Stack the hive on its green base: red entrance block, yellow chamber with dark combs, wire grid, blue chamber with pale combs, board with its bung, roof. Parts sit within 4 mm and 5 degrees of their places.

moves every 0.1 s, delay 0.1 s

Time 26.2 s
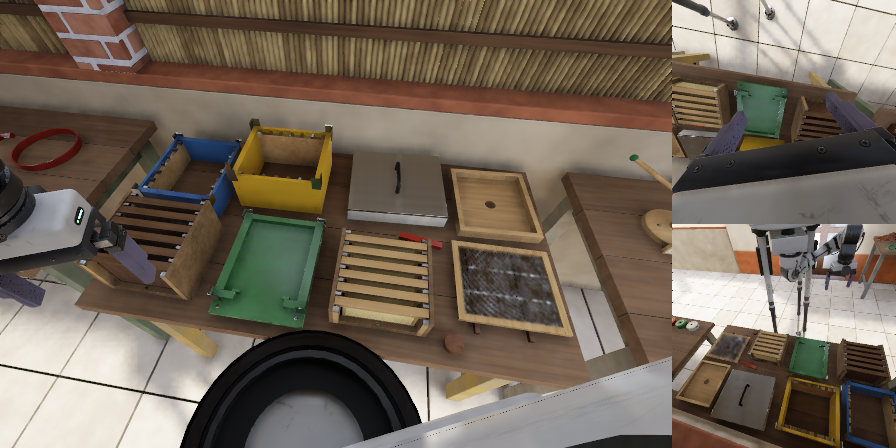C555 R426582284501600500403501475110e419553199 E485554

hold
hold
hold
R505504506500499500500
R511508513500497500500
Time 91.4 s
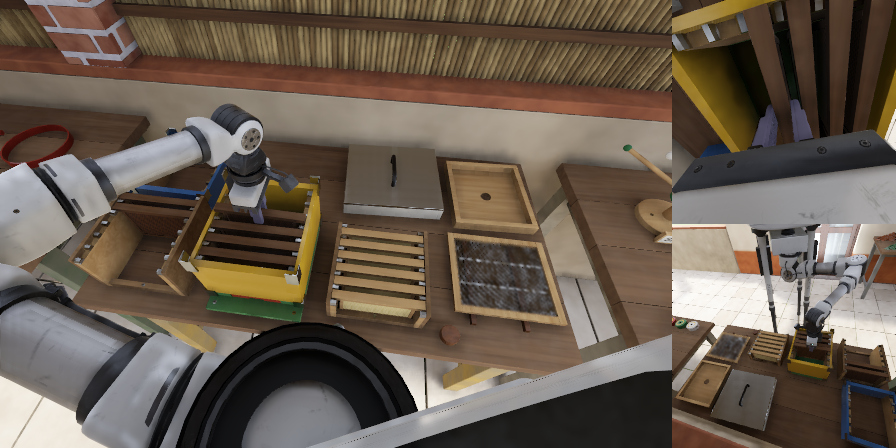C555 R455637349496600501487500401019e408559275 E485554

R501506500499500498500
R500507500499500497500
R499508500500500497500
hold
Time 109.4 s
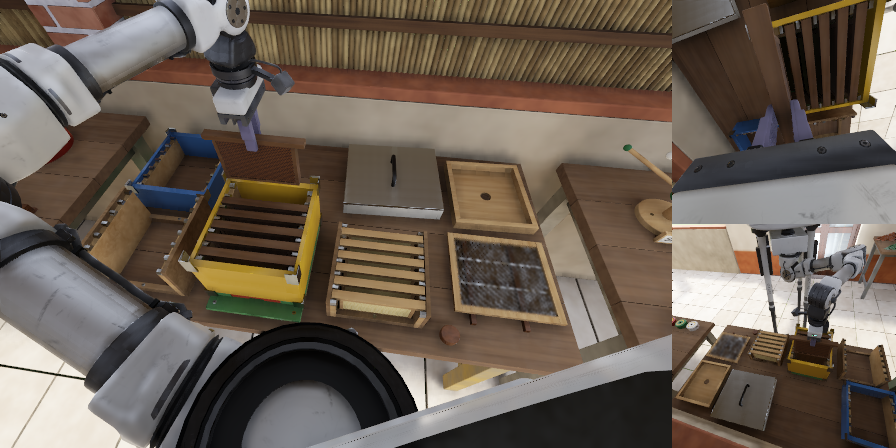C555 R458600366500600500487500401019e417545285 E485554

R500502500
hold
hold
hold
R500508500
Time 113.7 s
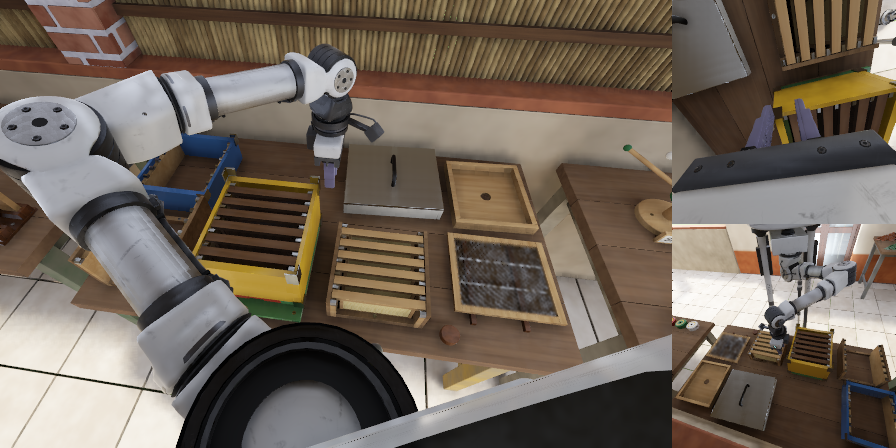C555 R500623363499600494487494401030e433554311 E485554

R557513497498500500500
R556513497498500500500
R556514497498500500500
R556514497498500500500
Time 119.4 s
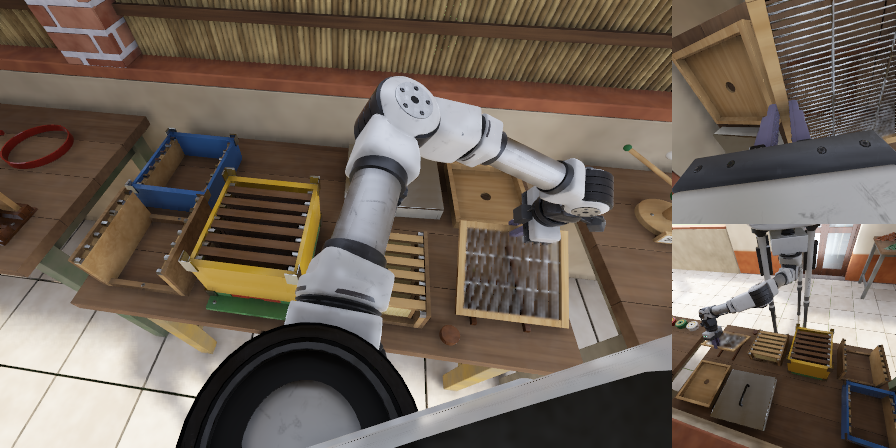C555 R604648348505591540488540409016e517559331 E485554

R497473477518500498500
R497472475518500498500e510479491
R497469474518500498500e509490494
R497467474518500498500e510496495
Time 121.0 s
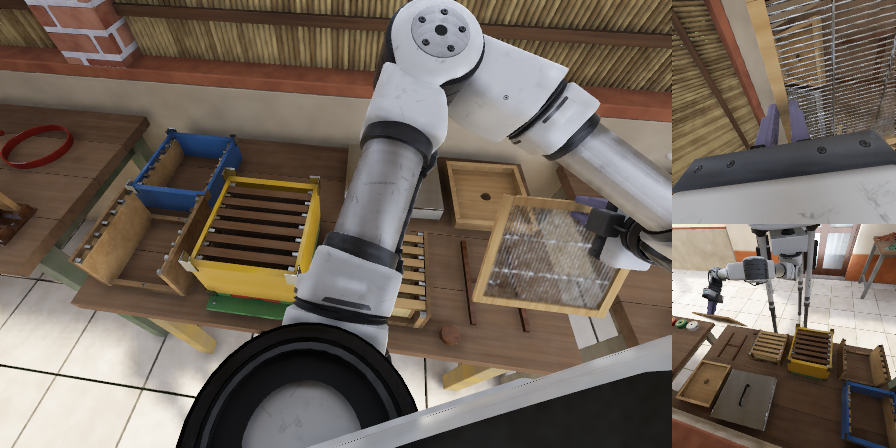C555 R601601327511561579491580440015e519540324 E485554

hold
B500501500
B502506500
B505514501
B509521501
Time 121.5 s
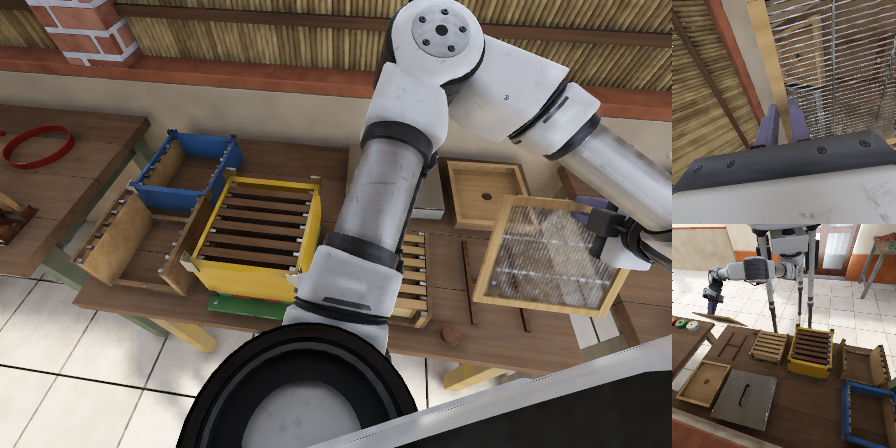C555 R601602327511561579491580440015e519540324 E485554

B511528501
B513533501
B514537502
B516540502
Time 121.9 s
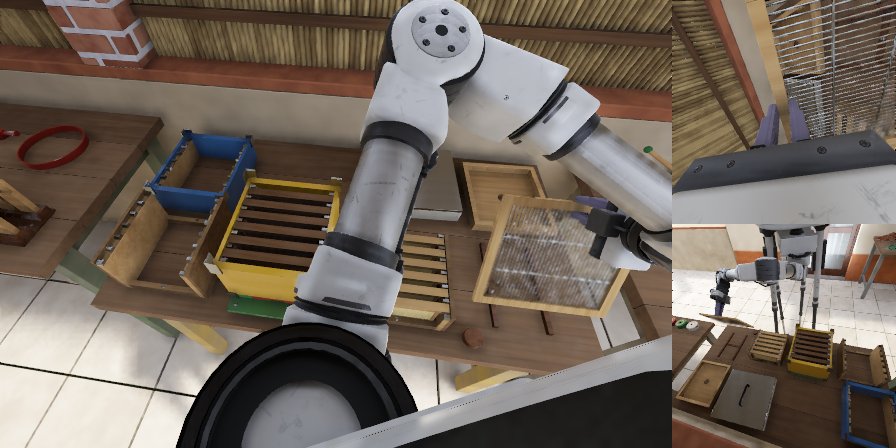C555 R601601327511561579491580440015e519540324 E485554

B516542502
B516542502
B515540502
B515538501
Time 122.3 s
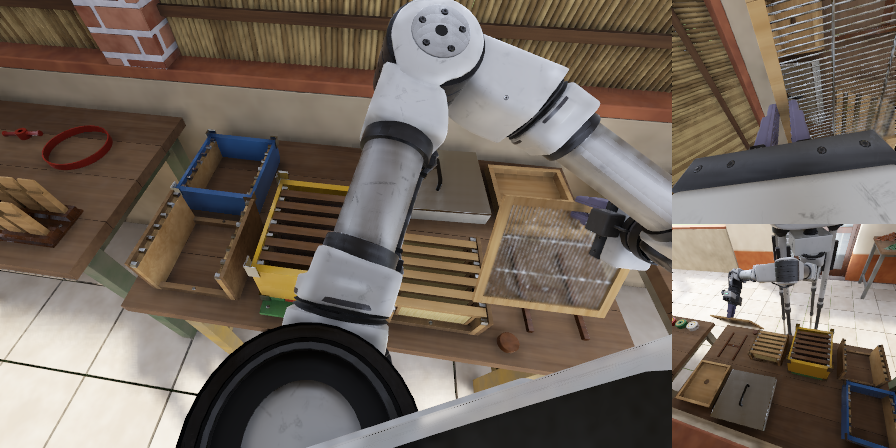C555 R601601327511561579491580440015e519540324 E485554

B513534501
B511529501
B509522501
R501500500500499500500 B507516501
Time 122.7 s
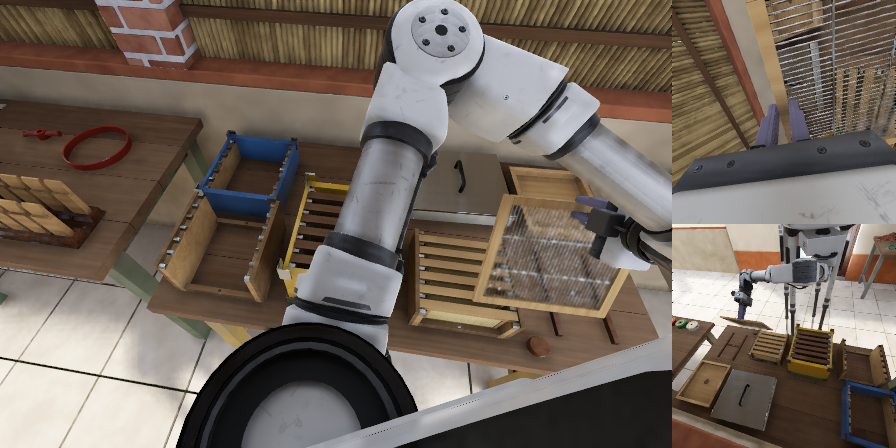C555 R601601327511561579491580440015e520540324 E485554

B504509501
hold
hold
hold
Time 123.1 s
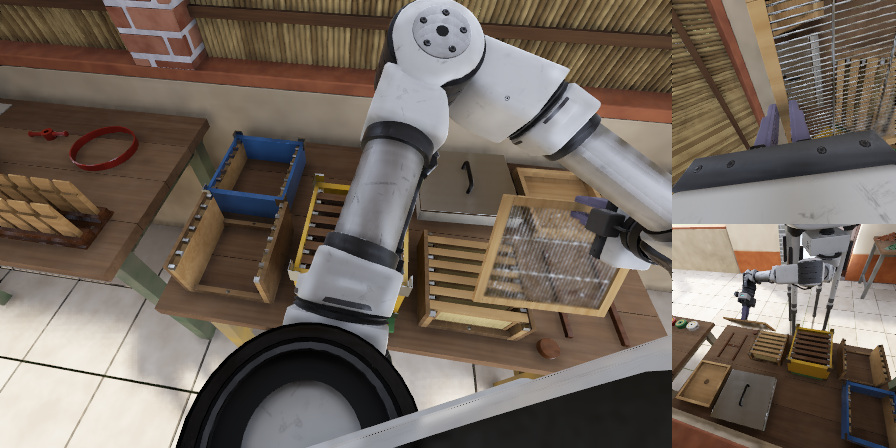C555 R601601328510560579492580440015e519540324 E485554

hold
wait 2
R500499499
hold
hold
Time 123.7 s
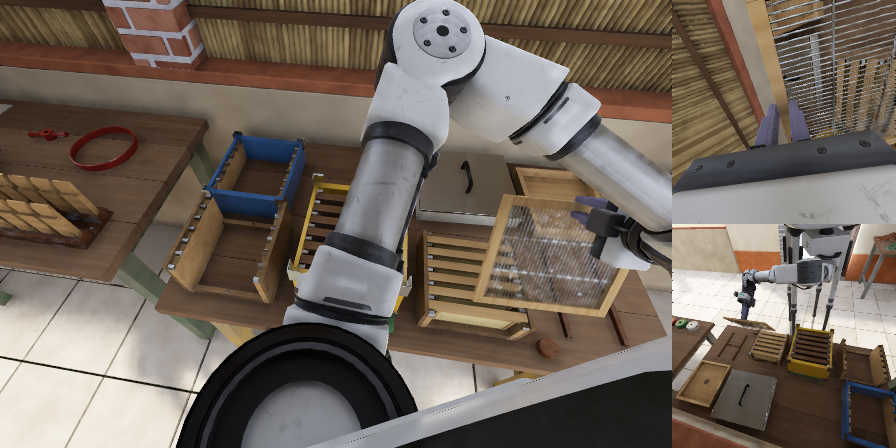C555 R601601327510560579492580440015e520540324 E485554

hold
R497495502500502500500e493501503
R493490505500504500500e483503507
R486481510500507500500e468503510
R480473514500511499500e452505512
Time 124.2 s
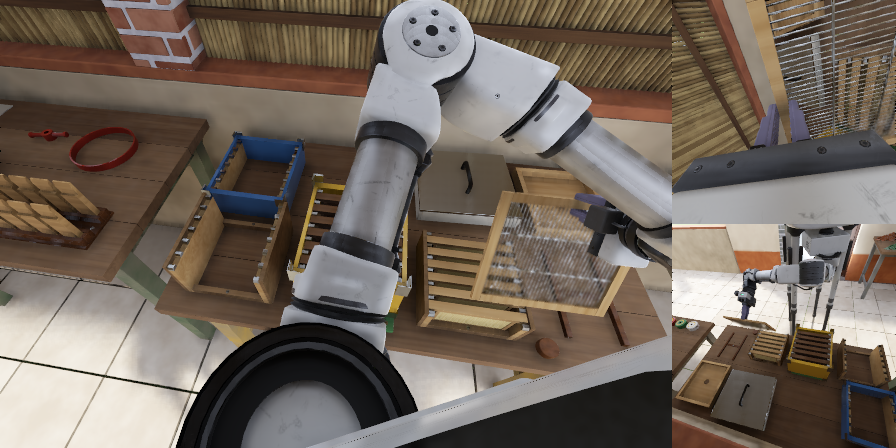C555 R600600328512560579490580440015e516540326 E485554

R475464518500514499500e437505512
R472460521500515499500e429511510
R470458521500516499500e429516505
R470462521500516499500e431517499
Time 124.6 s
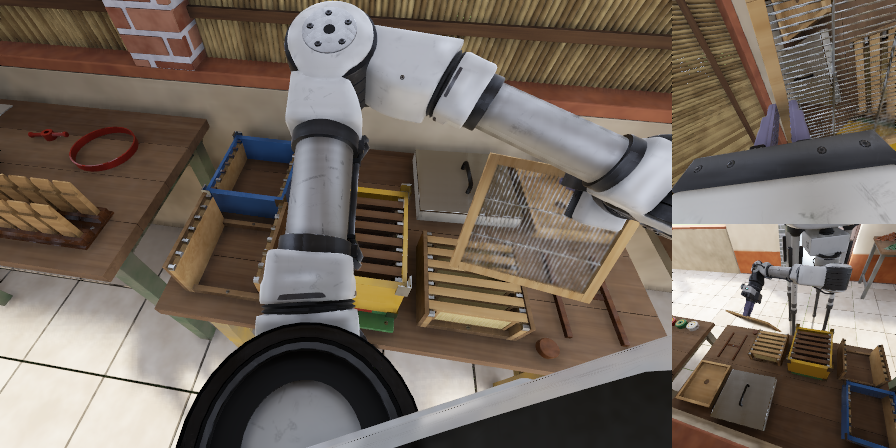C555 R589584336530561574478579443015e485545331 E485554

R470473522500517498500
R468487523501517498500
R465495523501518499500e430525481
R464498520501519499500e432527475
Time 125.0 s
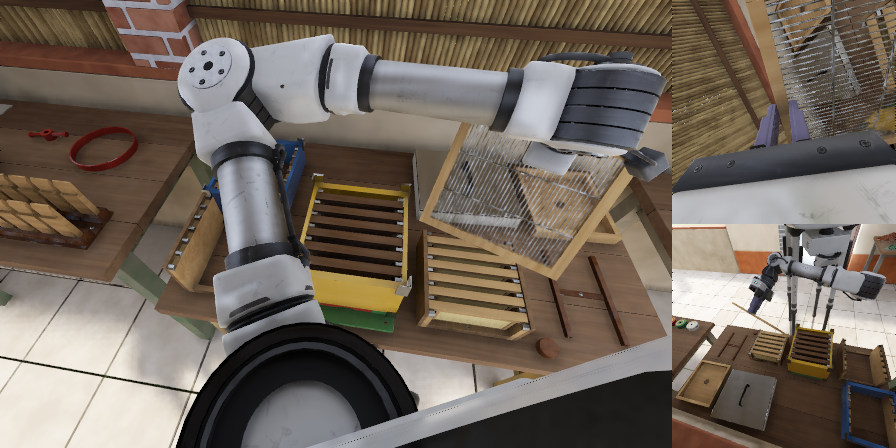C555 R576574346549559564467581451015e456554326 E485554

R461498511501520499500
R458498502501520499500
R456498496501520499500
R455499493501520499500
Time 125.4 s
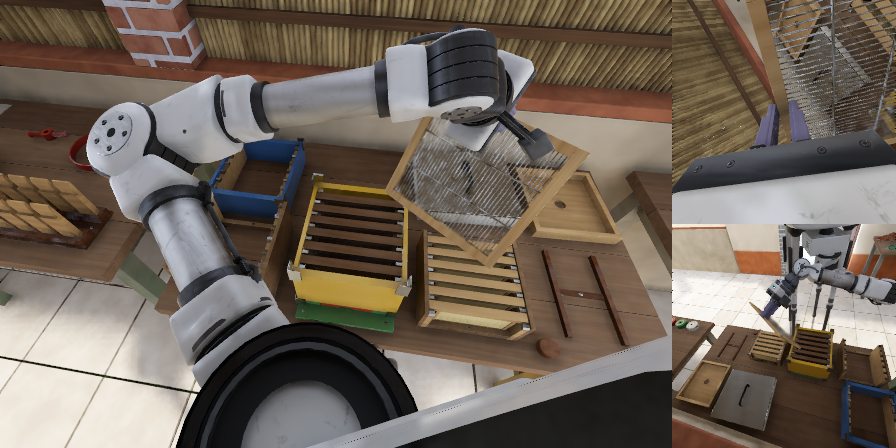C555 R559573350566557549456582463015e431568312 E485554

R455499492501520499500
R455499492501520499500
R455499492501520499500
R454500492501520499500
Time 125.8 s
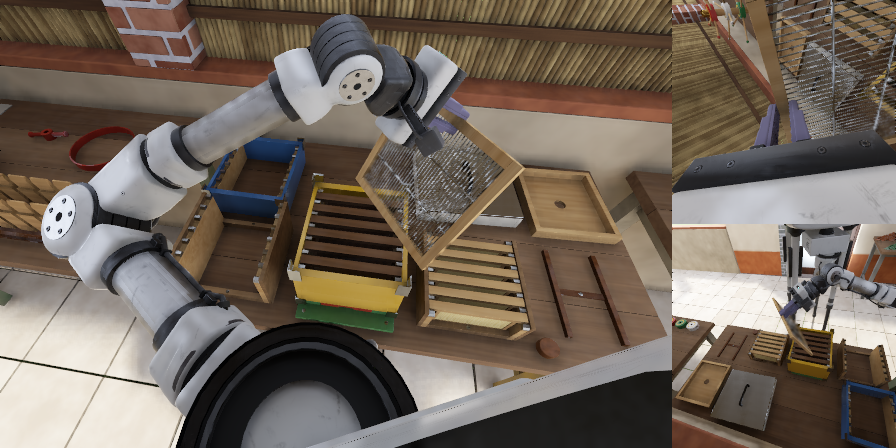C555 R542573347577555532450583476015e421581301 E485554

R454500491500520500500
R454500491500521500500
R454500491501521500500
R455501492501520499500
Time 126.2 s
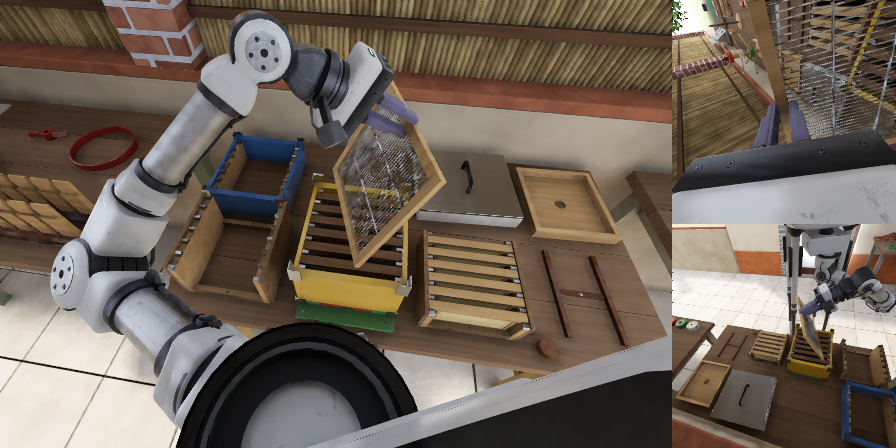C555 R520572343585553506448585495015e417598291 E485554

R462503493500517500500
R471506494500513500500
R484509496500508501500
R493509498
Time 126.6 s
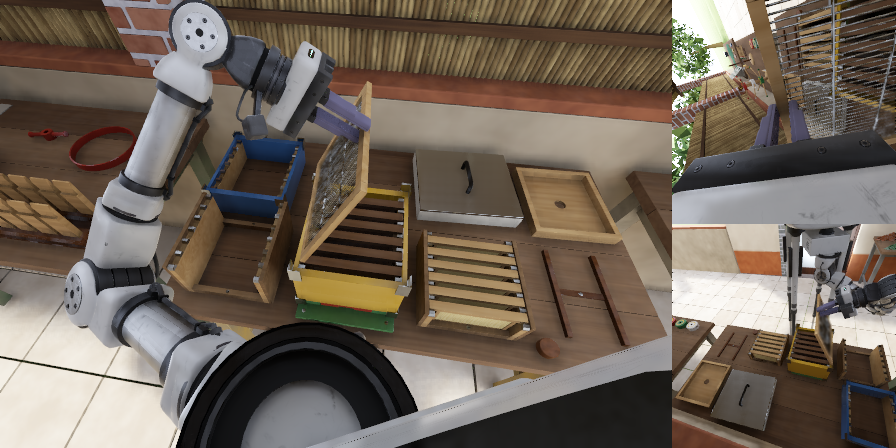C555 R506574341585551489449586507015e418603289 E485554

R499506500
hold
hold
hold
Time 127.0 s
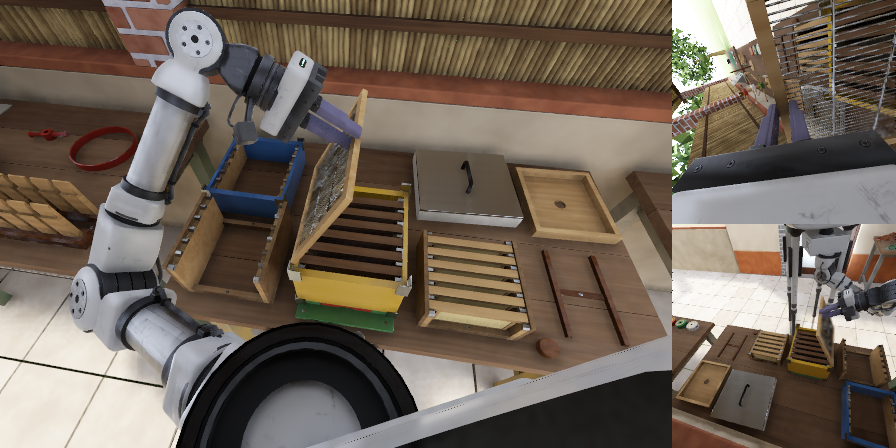C555 R505576340585552488449586508015e418604289 E485554

hold
R500506498
R501513496500501501500
R504516496501501503500
R508515497501500505500
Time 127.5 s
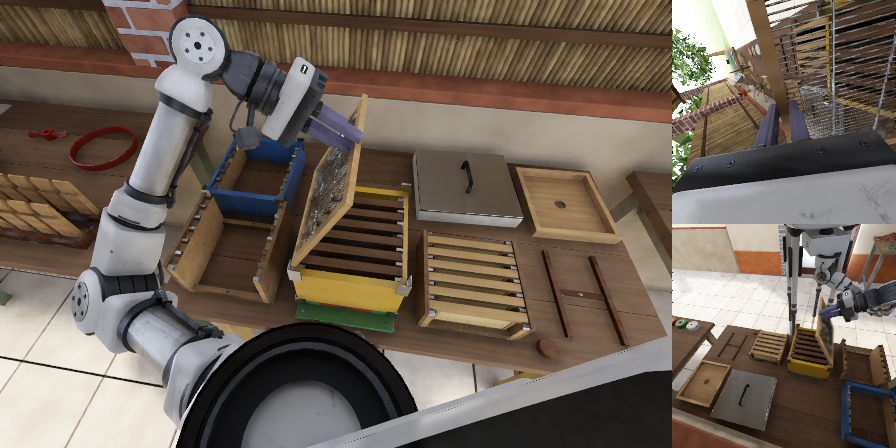C555 R505579339584552487448585508015e418606288 E485554

R510514498501500506500
R511514498501500507500
R514516498501500510500
R518518497502500512500
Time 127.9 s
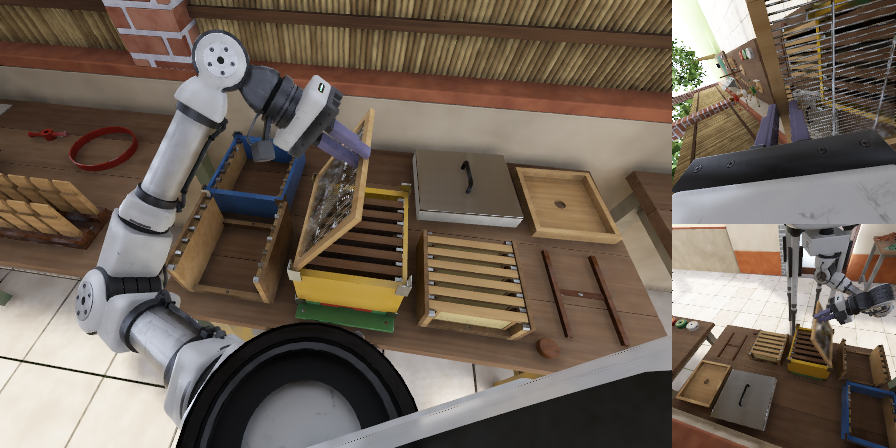C555 R510586339579560488441580509015e419605290 E485554

R521519496502500514500
R522521497502500515500
R522523497503500517500
R523526497503500519500
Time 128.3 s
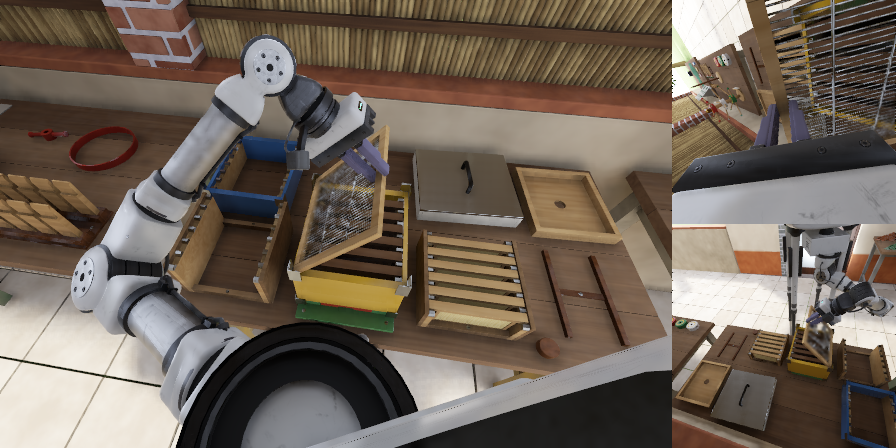C555 R519594337565575490426566511015e420597297 E485554

R521528497503500520500
R519529497503500520500
R516531498503500520500
R514532498503500520500
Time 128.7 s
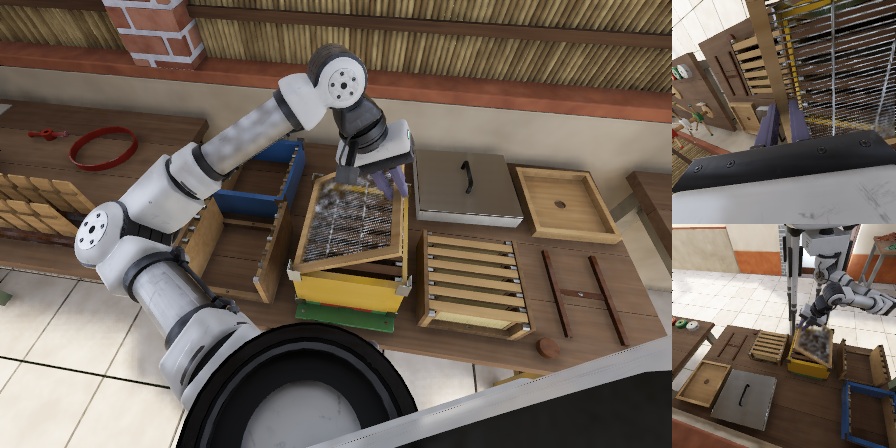C555 R527606336541591493410542514015e427585308 E485554

R511532498503500519500
R508531499503500518500
R506529499503500517500
R504526500503500515500
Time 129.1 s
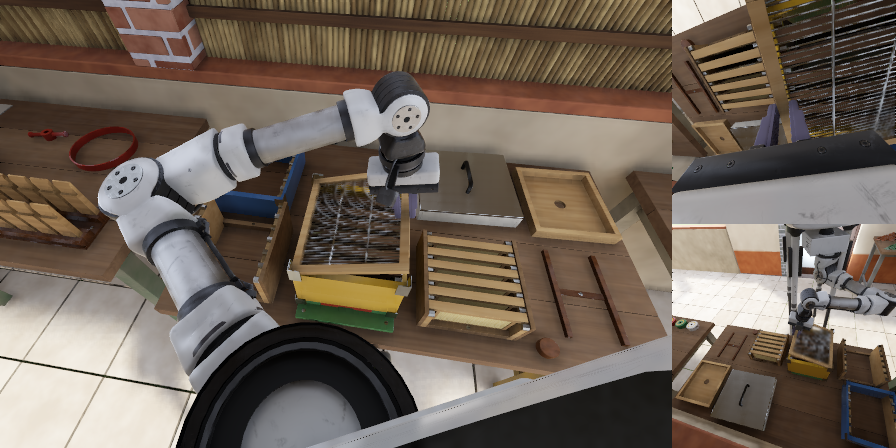C555 R532620335516599497402516515015e437578318 E485554

R502520500502500512500
R500514501501500509500
R500511501501500507500
R500511501501500506500
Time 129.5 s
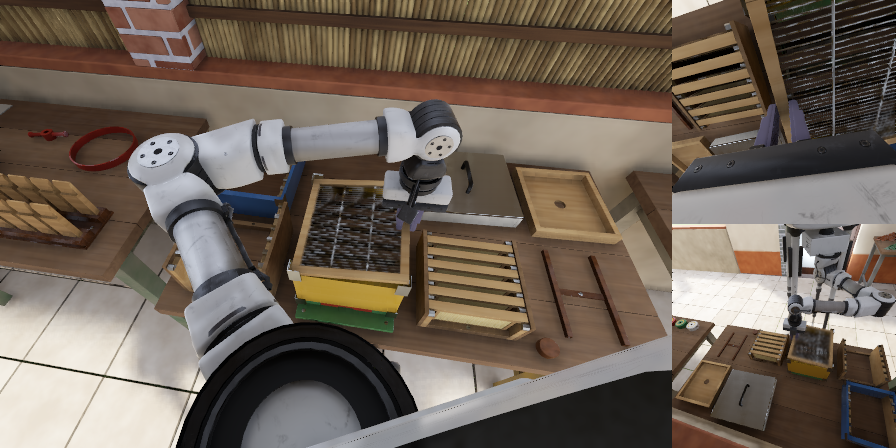C555 R533628335500600500401500515015e444575322 E485554

R500511501501500506500
R500510501501500506500
R500508501
R500505500500500503500
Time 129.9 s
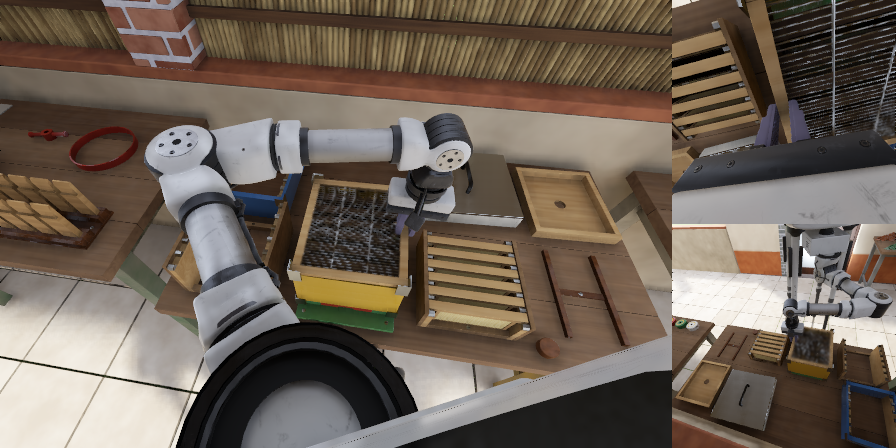C555 R533633335492600501401492515015e448574325 E485554

hold
hold
R500502500500500500510
hold
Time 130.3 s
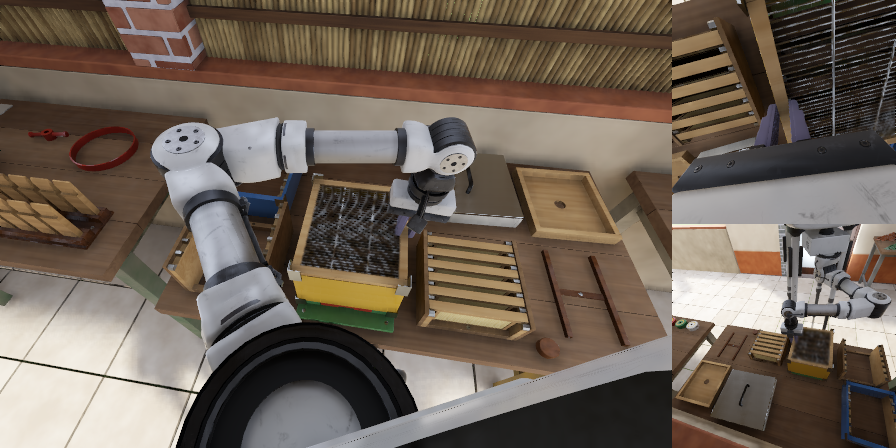C555 R533633336491600502402491515015e448574325 E485554

hold
hold
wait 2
R499500500
R499494500
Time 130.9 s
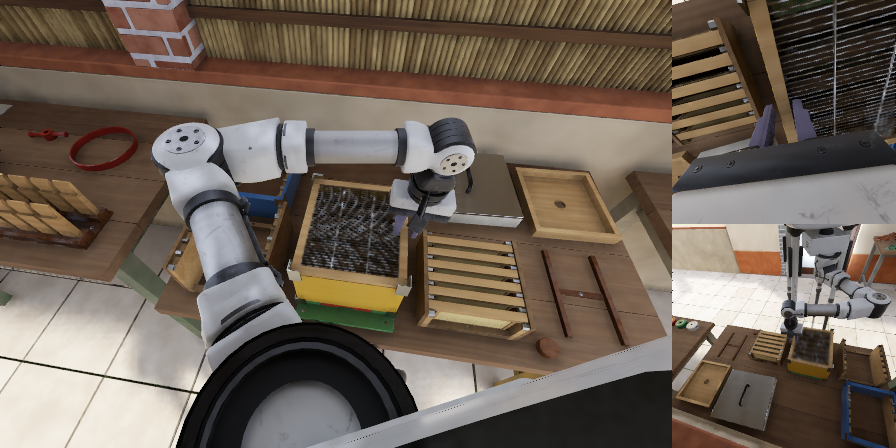C555 R533633336491600501402491515025e448574325 E485554

R499484500
R498469501500499500500
R494460503500497500500e496472495
R481469509500492500500e484465486
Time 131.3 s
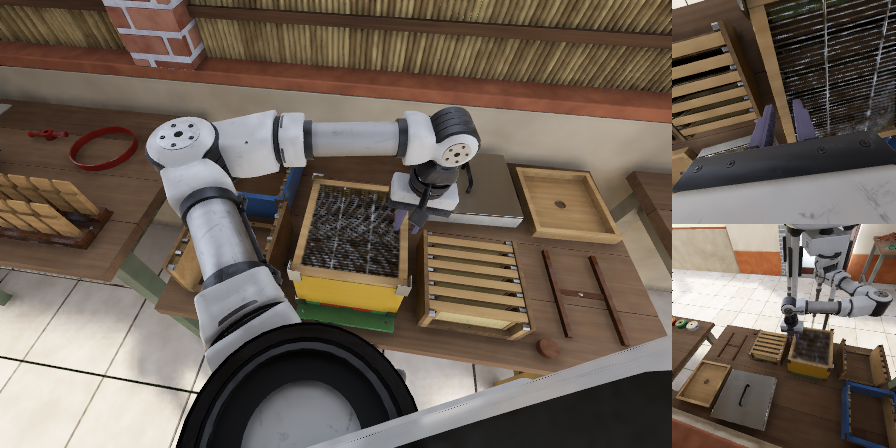C555 R533625336491600501401491514025e447567324 E485554

R468484515501486500500
R459496519501482499500
R457501521501480499510
R455503521501480499500
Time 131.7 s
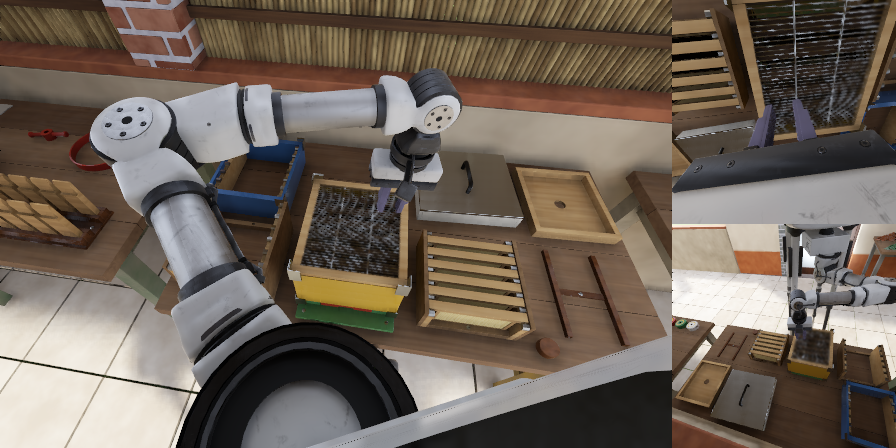C555 R519618342491600501401492493025e436562315 E485554

R455503521501480499500
R455503521501480499500
R456503521501480500500
R456502522501480500500
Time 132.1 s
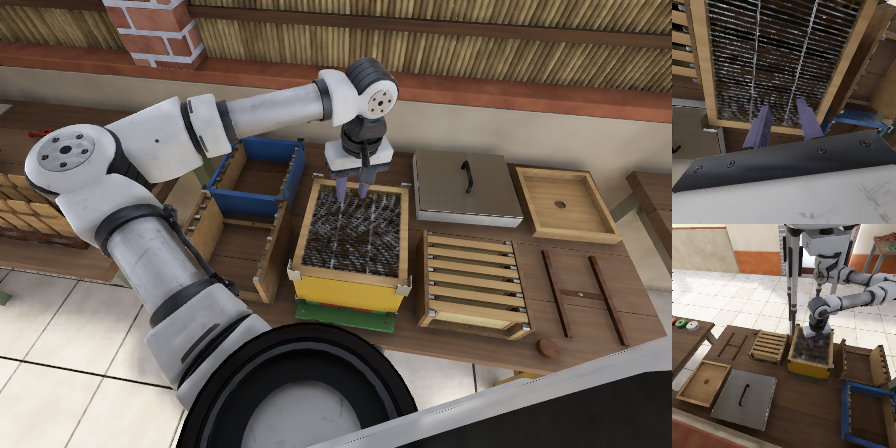C555 R500620351493600500407493465035e425563305 E485554

R456502522501480500500
R455503521501480499500
R455503521501481499500
R456504522501481499500
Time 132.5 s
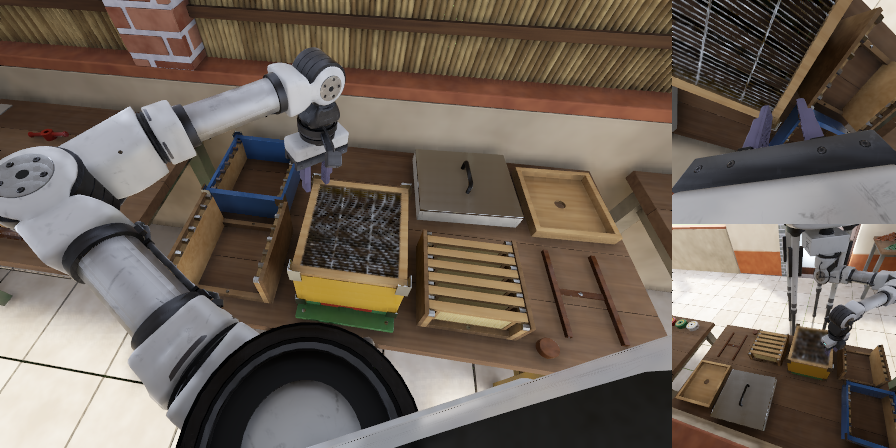C555 R482621360494600499421495439035e419564297 E485554

R456505522502480499500
R455508521502480499500
R455511521501480499500
R456514522501480499500
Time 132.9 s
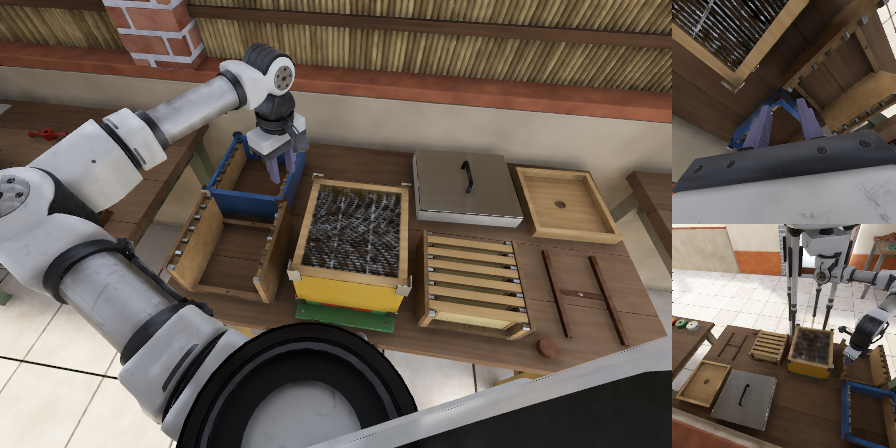C555 R463623369496600499441497419035e416567293 E485554

R457516522501480499500
R456518522501480499500
R456518522501481499500
R461521519502483499500
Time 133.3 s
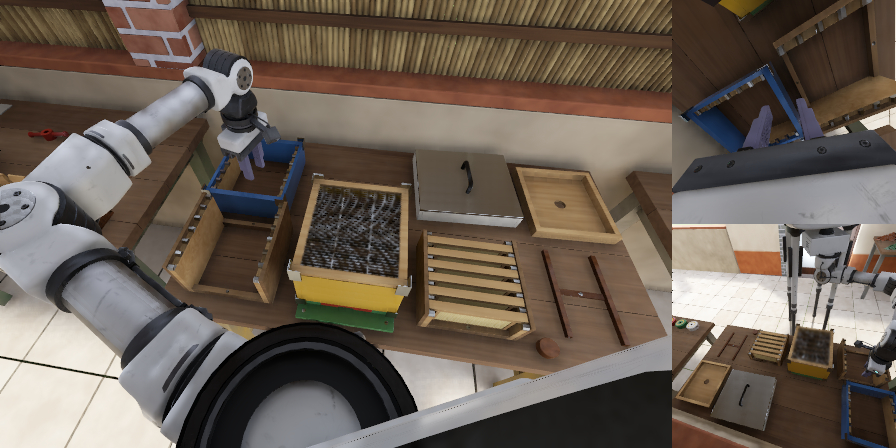C555 R445630378499600499467498406035e416571294 E485554

R468524516502486499500
R481521510501491499500
R493515504
R499507501
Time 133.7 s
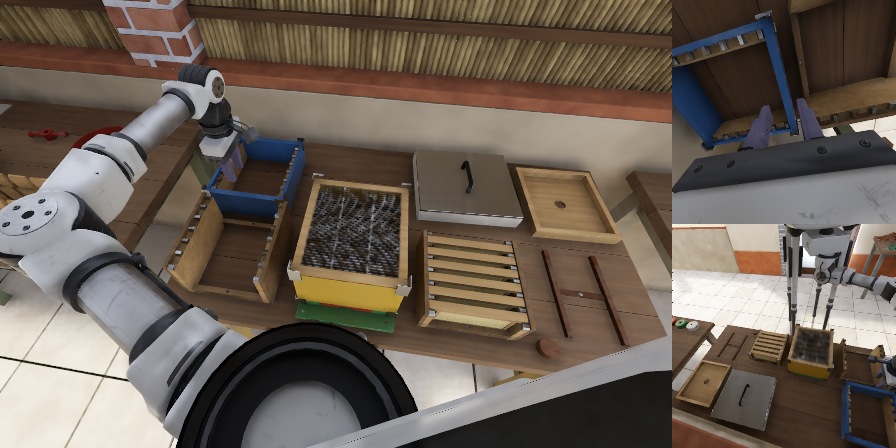C555 R434639384500600500483500401035e416576295 E485554

R500502500
hold
hold
hold
R501507500
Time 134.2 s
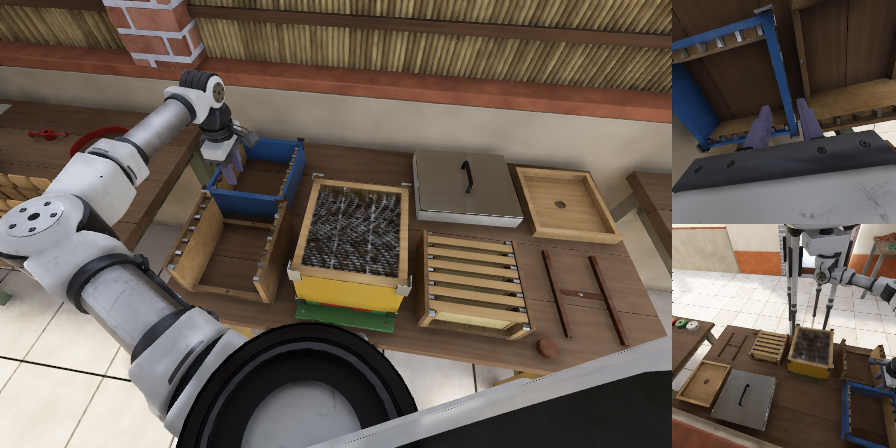C555 R433640384500600500483500401035e416576295 E485554

R501516500
R501529501
R501537501
R501536501e503522502
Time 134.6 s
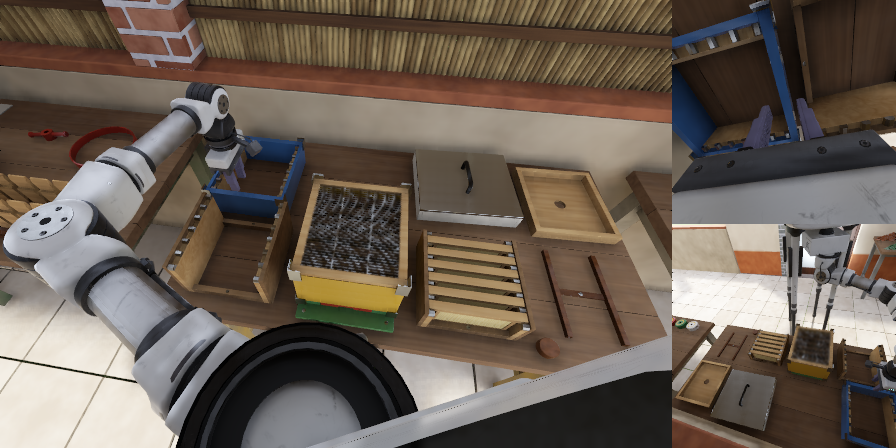C555 R434651384500600500483500401035e417581295 E485554

R501530500
R500526500
R500525500
R500524501
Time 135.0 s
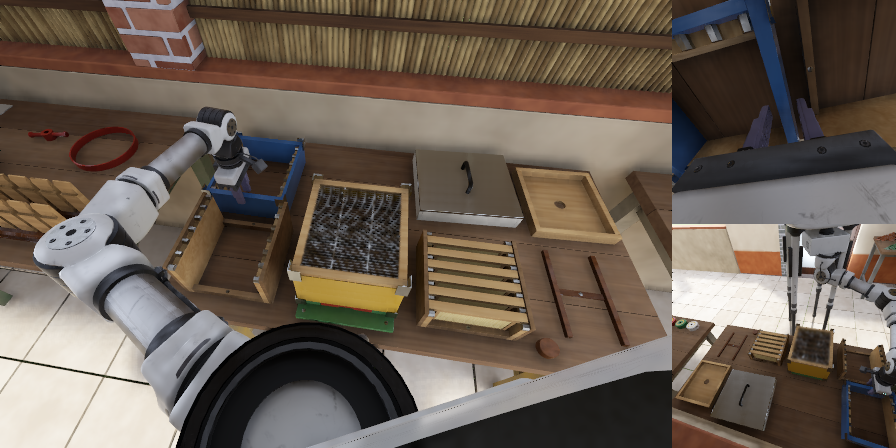C555 R434663384500600500483500401035e418588296 E485554

R500522500
R500515500
R500507500
hold
